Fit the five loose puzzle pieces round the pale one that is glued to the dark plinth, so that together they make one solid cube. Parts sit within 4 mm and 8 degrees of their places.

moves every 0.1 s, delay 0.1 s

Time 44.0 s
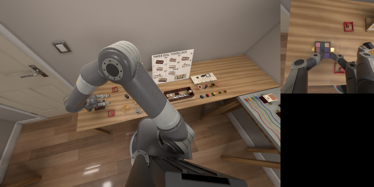C561 R409682328497591542598495519013t500479675i530604673m500516677r470595676e485553302

hold
R500500500
hold
hold
R501502500
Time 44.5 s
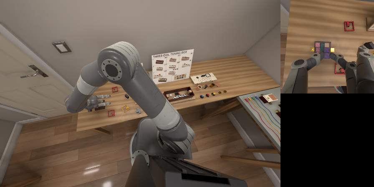C561 R409683328496591542598495519013t500479675i530604673m500516677r470595676e484553302

R501504500
R501507500501500500500
R501509500
R500512500
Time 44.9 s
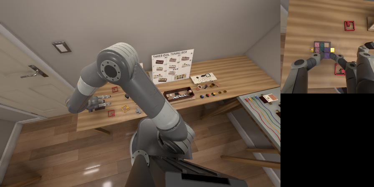C561 R409685328496590543598495519013t500479675i530604673m500516677r470595676e483554302

R501514501
R501513501
R500511501
R499508501500500501500
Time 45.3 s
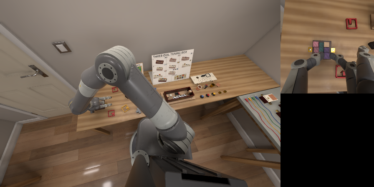C561 R409691329496590543598495519013t500479675i530604673m500516677r470595676e481557303

R499506500
R500504500
R500504500
R500503500
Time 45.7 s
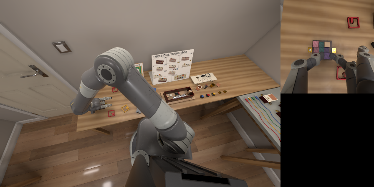C561 R409694329496590543598496519013t500479675i530604673m500516677r470595676e479559304

R501502500
R501501500
R500501500
hold
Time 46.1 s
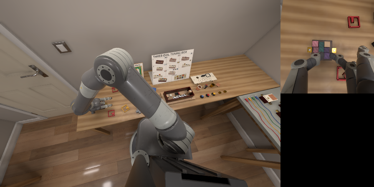C561 R409695329496590543598496519013t500479675i530604673m500516677r470595676e479559304

R500501500
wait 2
Rt500505498i500502499m500492497
Rt500499500i500501500m500499500
Rt500498500m500501500
R500501500t500497500i500499500m500503500
